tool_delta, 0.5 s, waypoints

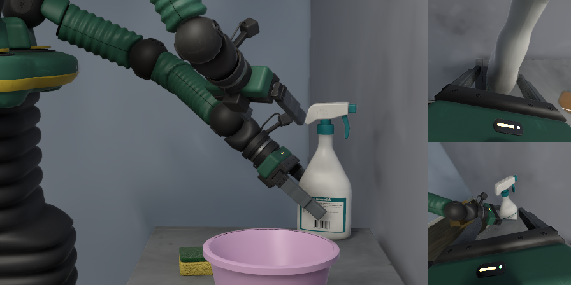R 104 136 1261, 49 51 70, 82 0 -57, 99. L 216 330 1367, 73 64 -25, -32 0 -95, 99. Camera 394, 0 15 99, 100 0 0

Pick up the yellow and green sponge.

R445490492480499514500 L469500443500500500500
